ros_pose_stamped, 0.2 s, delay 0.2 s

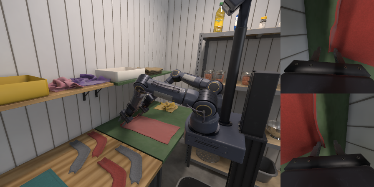R 698 -110 36, 60 0 -80, 80 0 60, 44. L 697 140 34, 60 0 -80, -80 0 -60, 44. Base. Camera -37 904 585, 56 -79 -27, -82 -58 1
right_pose: {position: {x: 0.6978, y: -0.1103, z: 0.0357}, orientation: {x: 0.670, y: 0.670, z: 0.226, w: 0.224}}
right_gripper: {position: 0.0437}
left_pose: {position: {x: 0.6971, y: 0.1397, z: 0.0344}, orientation: {x: -0.673, y: 0.670, z: -0.223, w: 0.221}}
left_gripper: {position: 0.0437}
base: {forward: 0.0000, left: 0.0000, turn_left: 0.000}

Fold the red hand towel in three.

right_pose: {position: {x: 0.7243, y: -0.1097, z: 0.0353}, orientation: {x: 0.670, y: 0.671, z: 0.227, w: 0.225}}
left_pose: {position: {x: 0.7230, y: 0.1404, z: 0.0350}, orientation: {x: -0.672, y: 0.670, z: -0.224, w: 0.222}}
base: {forward: -0.0001, left: 0.0000, turn_left: 0.000}
